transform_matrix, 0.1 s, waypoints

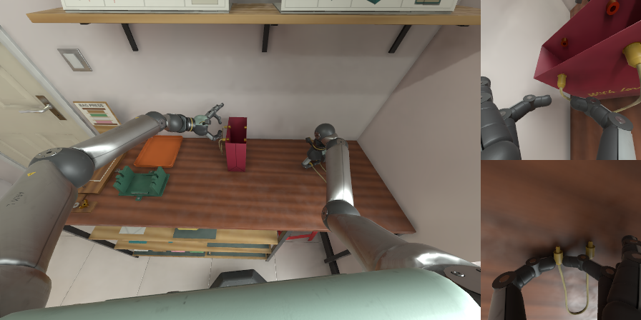R 626 -430 3, 2 -12 -99, 25 -96 13, 8, tips 0 -17 128, 23 95 136, 0 9 130, -23 95 136. L 778 30 170, 37 -82 -44, -69 7 -72, 26, tips 0 23 129, 23 -103 129, 0 -21 130, -23 -103 129. Base. Camera 134 -8 667, 65 -6 -76, -9 -100 0
right matrix: 0.969 0.248 0.022 0.626 0.248 -0.961 -0.124 -0.430 -0.010 0.125 -0.992 0.003; gripper: 0.008; thumb: 0.000 -0.017 0.128; index: 0.023 0.095 0.136; middle: 0.000 0.009 0.130; ring: -0.023 0.095 0.136
left matrix: -0.622 -0.689 0.373 0.778 -0.571 0.073 -0.818 0.030 0.536 -0.721 -0.439 0.170; gripper: 0.026; thumb: 0.000 0.023 0.129; index: 0.023 -0.103 0.129; middle: 0.000 -0.021 0.130; ring: -0.023 -0.103 0.129
base: 0.000 0.000 0.000

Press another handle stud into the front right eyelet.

right matrix: 0.968 0.248 0.021 0.626 0.249 -0.961 -0.120 -0.430 -0.010 0.122 -0.993 0.020; gripper: 0.000; thumb: 0.000 -0.013 0.127; index: 0.023 0.087 0.141; middle: 0.000 0.004 0.128; ring: -0.023 0.087 0.141
left matrix: -0.622 -0.688 0.373 0.777 -0.571 0.074 -0.817 0.031 0.535 -0.722 -0.439 0.170; thumb: 0.000 0.024 0.130; middle: 0.000 -0.021 0.131; ring: -0.023 -0.104 0.129
